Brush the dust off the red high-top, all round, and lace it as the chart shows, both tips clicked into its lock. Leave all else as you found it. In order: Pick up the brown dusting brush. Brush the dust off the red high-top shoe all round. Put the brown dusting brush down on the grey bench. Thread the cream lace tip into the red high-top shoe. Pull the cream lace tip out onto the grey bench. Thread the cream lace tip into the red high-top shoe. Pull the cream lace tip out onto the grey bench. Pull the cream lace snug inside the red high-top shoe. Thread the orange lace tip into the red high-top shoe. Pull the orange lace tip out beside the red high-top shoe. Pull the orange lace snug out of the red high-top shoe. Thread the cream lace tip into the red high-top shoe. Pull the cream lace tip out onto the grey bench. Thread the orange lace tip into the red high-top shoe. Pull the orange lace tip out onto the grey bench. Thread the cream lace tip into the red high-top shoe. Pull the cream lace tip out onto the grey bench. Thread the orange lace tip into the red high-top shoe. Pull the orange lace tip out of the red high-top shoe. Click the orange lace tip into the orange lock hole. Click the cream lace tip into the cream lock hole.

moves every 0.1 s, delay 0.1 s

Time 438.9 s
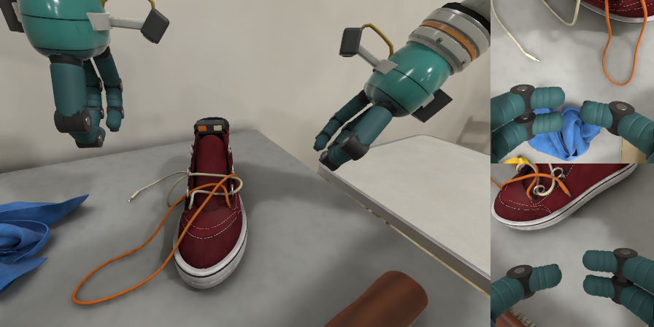C530 R526533313440580506531516594016t500483629i512516630m488516631e625476273 L457522311490599509519511402011t500515629i512486630m488486631e412434264 E488530

R488511508498494522500 L458498502497544497500
R488513508497495523500 L467500502498535498500
R487513509497495524500 L480500501499523498500
R486513509498495524500
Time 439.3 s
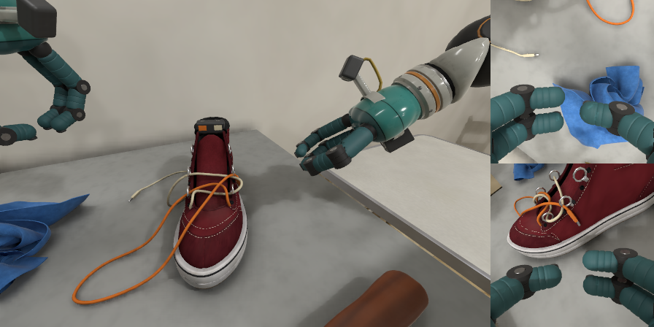C530 R520537317417556498516528595016t500483629i512516630m488516631e624490270 L441521311498600509463507407011t500515629i512486630m488486631e395439255 E488530

R484513507498495521500 L498500500
R482514503499497515500
R479513501500498508500
R478513499500499503500
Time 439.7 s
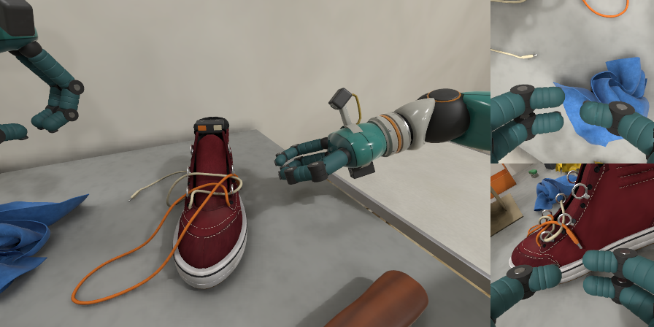C530 R512542319406532491503533594016t500483629i512516630m488516631e615509267 L440521311500600508459507409011t500515629i512486630m488486631e393440253 E488530

R480511498
R485509498
R491505499
R496502500
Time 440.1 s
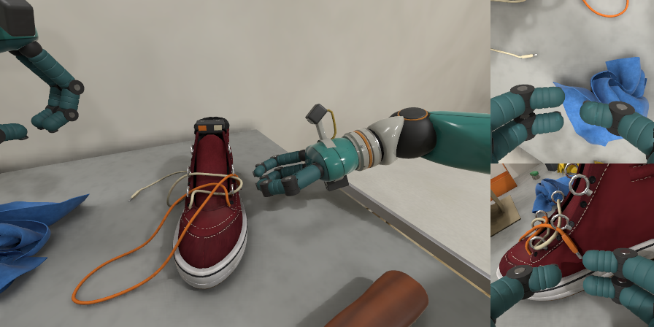C530 R505546318405531491501533594016t500483629i512516630m488516631e609515269 L440521311499600508459507409011t500515629i512486630m488486631e393440253 E488530

hold
hold
hold
R498501500
R496501500501500499500
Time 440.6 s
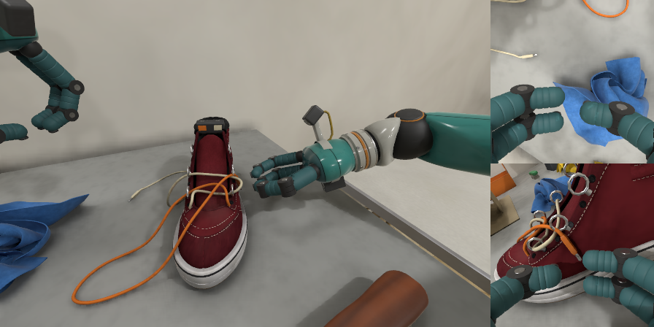C530 R504546319405531491501533594016t500483629i512516630m488516631e608515269 L440521311499600508459507409011t500515629i512486630m488486631e393440253 E488530

R493502500502500498500
R491502500502500498500
R491502500502500498500
R494501500
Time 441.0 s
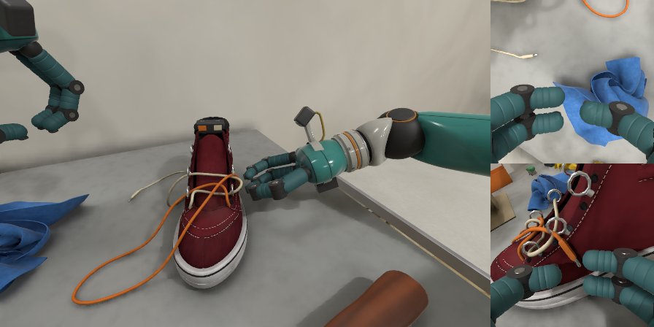C530 R501547319406533491502531595016t500483629i512516630m488516631e607515270 L440521311499600508459507409011t500515629i512486630m488486631e393440253 E488530

R498501501501500499500
R500501500
hold
R500500500
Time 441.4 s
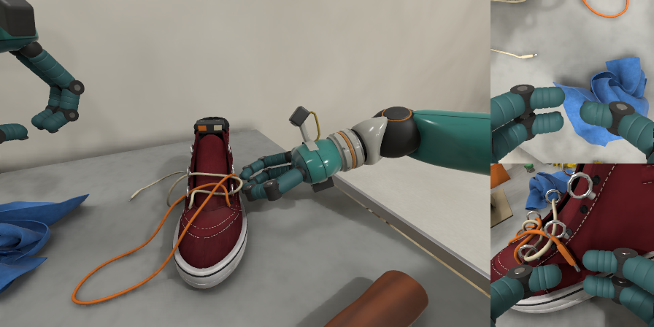C530 R500548319407535492502529596016t500483629i512516630m488516631e606515271 L440521311499600508459507409011t500515629i512486630m488486631e393440253 E488530

hold
R498501500
R495502499
R494502499
R502499501
